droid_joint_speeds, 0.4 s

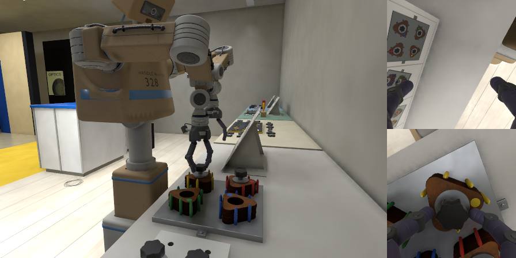R joints 92 5 -111 109 -70 -5 131, 294 -96 93, 0 0 -100, 48 88 0, 45, tips 0 -31 146, 0 31 146. L joints 105 21 -118 129 -63 -3 -143, 277 185 135, 0 0 -100, -92 -40 0, 102, tips 0 60 146, 0 -59 147. Torso joints 618. Base. Camera 484 -810 352, -28 94 -17, 96 29 0

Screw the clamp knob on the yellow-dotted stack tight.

[0.12, -0.07, -0.18, 0.00, 0.20, 0.06, -2.06, 0.61, 0.000, 0.000, 0.000, 0.000, 0.000, 0.000, -0.02, 0.00, -0.01, -0.01, 0.00, -0.02, -0.01, 0.19, 0.000, 0.000, 0.000, 0.000, 0.000, 0.000, 0.006, 0.000, 0.000, 0.000]
